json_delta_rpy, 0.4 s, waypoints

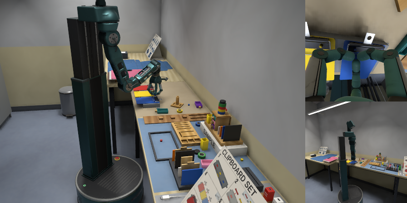R 206 340 860, 8 -18 -98, 38 -91 19, 8, tips 0 -12 136, 10 6 136, -11 6 136. Base. Camera 1091 -1169 1569, -47 79 -40, 86 52 1

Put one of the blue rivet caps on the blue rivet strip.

{"arm": {"position": {"x": 3.5, "y": 2.5, "z": -11.1}, "rotation": {"roll": 0.1, "pitch": 0.0, "yaw": 0.0}, "grip": 0.00, "thumb": {"thumb_x": 0.0, "thumb_y": 6.2, "thumb_z": -4.3}, "index": {"index_x": -8.0, "index_y": -4.0, "index_z": -5.5}, "middle": {"middle_x": 9.0, "middle_y": -7.0, "middle_z": -8.0}}}
